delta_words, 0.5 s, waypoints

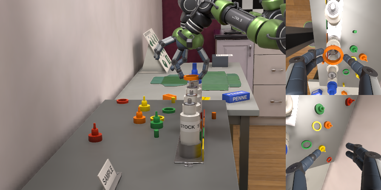R 78 262 1621, -63 78 -3, -74 -61 -28, 64, tips 0 -41 146, 12 40 147, -12 39 147. L 154 277 1423, 3 100 0, -98 3 22, 48, tips 0 33 146, 12 -32 146, -12 -32 147. Base. Camera 483, -1 23 97, 100 3 0

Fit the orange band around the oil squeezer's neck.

R right 10 down 40 away 60 tipaway 29 ccw 52 tipright 21t500500500i500500500m500500500 L right 0 ccw 1 close 15t500497500i500502500m500503499 B500500500
